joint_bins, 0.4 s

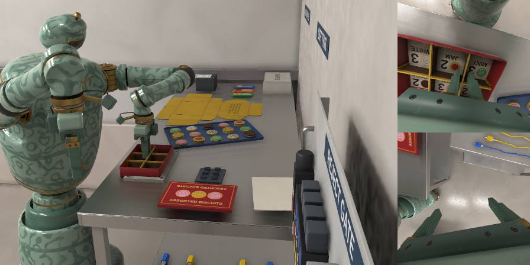R joints 128 31 -87 25 147 -150 10, 641 -437 268, 0 1 -100, 71 -70 -1, 110. L joints 106 34 -93 127 -126 107 -100, 407 101 34, 0 0 -100, -35 94 0, 18. Torso joints 181. Base. Camera 1315 -1041 651, -48 80 -35, 86 50 -3

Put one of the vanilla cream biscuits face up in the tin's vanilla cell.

128 128 128 128 128 128 128 255 139 130 137 130 139 137 131 41 128 128 128 128
